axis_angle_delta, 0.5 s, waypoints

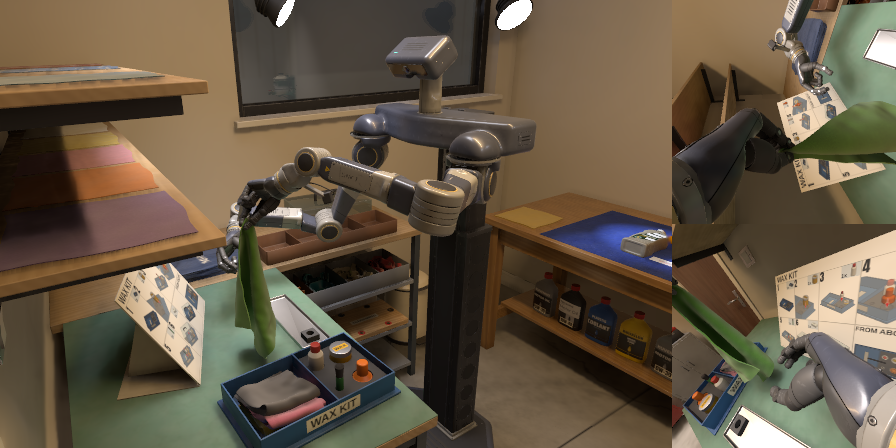R 537 -230 982, -13 89 -44, 99 14 -1, 36, tips 15 21 124, 24 72 125, 6 73 125, -10 40 66, -21 39 60. L 575 -43 1178, 70 -7 -71, 10 99 0, 0, tips 14 -38 125, 24 -49 125, 4 -47 126, -10 -43 56, -22 -42 51. Base. Camera 955 988 1576, -49 -80 -35, -85 53 -3

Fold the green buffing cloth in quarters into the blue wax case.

right position: 0.3 0.6 -0.4; rotation: 0.96 -0.27 0.04 0.5; gripper: 3.6; thumb: 0.0 0.0 0.0; index: 0.0 0.0 0.0; middle: 0.0 0.0 0.0; ring: 0.0 0.0 0.0; little: 0.0 0.0 -0.1
left position: 0.2 0.2 -0.5; rotation: 0.03 -0.04 -1.00 9.3; thumb: 0.2 -1.8 -0.7; index: -0.3 0.8 -0.3; middle: 0.1 0.8 -0.4; ring: 0.0 0.0 0.0; little: 0.1 0.1 0.1
base: 0.0 0.0 0.0
